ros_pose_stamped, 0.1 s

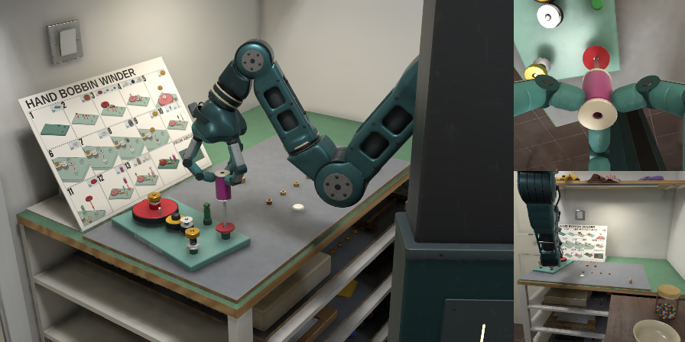R 166 403 146, 0 -3 -100, 14 -99 3, 24, tips 0 -22 135, 17 10 135, -17 10 135. Base. Camera -954 266 664, 91 6 -40, 6 -100 -2
pose: {position: {x: 0.1659, y: 0.4030, z: 0.1459}, orientation: {x: 0.997, y: 0.069, z: 0.001, w: 0.015}}
gripper: {position: 0.0242}
thumb: {thumb_x: 0.0000, thumb_y: -0.0219, thumb_z: 0.1350}
index: {index_x: 0.0168, index_y: 0.0097, index_z: 0.1353}
middle: {middle_x: -0.0173, middle_y: 0.0100, middle_z: 0.1354}
base: {forward: 0.0000, left: 0.0000, turn_left: 0.000}

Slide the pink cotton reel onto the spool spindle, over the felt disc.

pose: {position: {x: 0.1660, y: 0.4032, z: 0.1418}, orientation: {x: 0.997, y: 0.069, z: 0.005, w: 0.015}}
gripper: {position: 0.0093}
thumb: {thumb_x: 0.0000, thumb_y: -0.0181, thumb_z: 0.1326}
index: {index_x: 0.0158, index_y: 0.0047, index_z: 0.1343}
middle: {middle_x: -0.0143, middle_y: 0.0050, middle_z: 0.1334}
